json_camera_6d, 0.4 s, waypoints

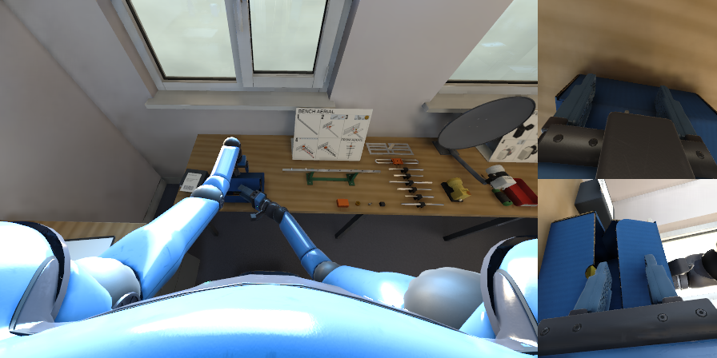R -129 58 863, -82 -46 33, 0 -59 -81, 45. L -163 -45 990, 0 45 89, 100 1 -1, 80. Base. Camera 874, 0 -55 -83
{"right": {"position": [-0.129, 0.058, 0.863], "rotation": [-0.567, 0.665, -0.486, 0.002, -0.589, -0.808], "gripper": 0.045}, "left": {"position": [-0.163, -0.045, 0.990], "rotation": [0.013, -0.890, 0.455, 1.000, 0.012, -0.007], "gripper": 0.080}, "base": [0.000, 0.000, 0.000]}

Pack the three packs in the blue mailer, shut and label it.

{"right": {"position": [-0.128, 0.062, 0.864], "rotation": [-0.568, 0.505, -0.650, 0.006, -0.787, -0.617], "gripper": 0.044}, "left": {"position": [-0.162, -0.042, 0.991], "rotation": [0.016, -0.888, 0.460, 1.000, 0.014, -0.008], "gripper": 0.080}, "base": [0.000, 0.000, 0.000]}
